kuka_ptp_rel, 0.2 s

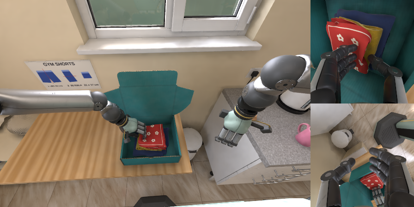R joints 127 66 -124 138 -80 10 9, 367 -304 240, 1 0 -100, -87 49 -1, 31, tips 0 -25 145, 23 24 147, 0 24 146, -23 24 147. L joints 89 37 -116 107 -40 1 66, 474 58 81, 0 -44 -90, 1 90 -44, 24, tips 0 22 145, 23 -20 146, 0 -20 146, -23 -20 146. Torso joints 832. Base. Camera 133 -6 717, 66 -4 -75, -6 -100 0

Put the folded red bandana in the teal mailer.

R: GRIP(31.5)
L: PTP_REL {A1 1.38, A2 -0.58, A3 -0.12, A4 0.68, A5 -2.66, A6 -0.82, A7 1.62}
L: GRIP(25.6)
